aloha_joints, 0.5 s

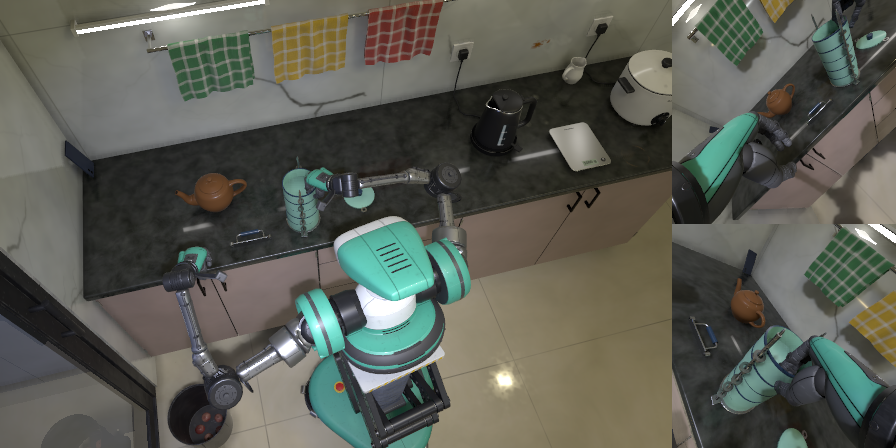R joints 113 29 -72 113 64 -82 60, 505 43 1060, 20 9 -98, 89 40 22, 2, tips 14 36 124, 23 52 126, 5 54 125, -10 43 56, -22 42 51. L joints -45 74 106 111 110 -95 -10, 357 446 1105, 9 -3 -100, -92 39 -9, 25, tips 15 -27 124, 24 -67 126, 6 -66 125, -10 -40 66, -22 -39 60. Torso joints 162. Base. Camera -447 374 2518, 48 -21 -85, -41 -91 -1
[-0.779, 1.287, 1.848, 1.942, 1.923, -1.659, -0.182, 0.26, 0.015, -0.027, 0.124, 0.024, -0.067, 0.126, 0.006, -0.066, 0.125, -0.010, -0.040, 0.066, -0.022, -0.039, 0.060, 1.974, 0.515, -1.260, 1.980, 1.112, -1.435, 1.043, 0.02, 0.014, 0.036, 0.124, 0.023, 0.052, 0.126, 0.005, 0.054, 0.125, -0.010, 0.043, 0.056, -0.022, 0.042, 0.051, 0.162, 0.000, 0.000, 0.000]

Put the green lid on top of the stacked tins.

[-0.779, 1.287, 1.848, 1.941, 1.923, -1.659, -0.183, 0.25, 0.015, -0.027, 0.124, 0.024, -0.067, 0.126, 0.006, -0.066, 0.125, -0.010, -0.040, 0.066, -0.021, -0.039, 0.060, 1.974, 0.515, -1.260, 1.981, 1.111, -1.435, 1.043, 0.23, 0.015, 0.027, 0.124, 0.023, 0.065, 0.126, 0.006, 0.065, 0.125, -0.010, 0.041, 0.062, -0.021, 0.039, 0.057, 0.162, 0.000, 0.000, 0.000]
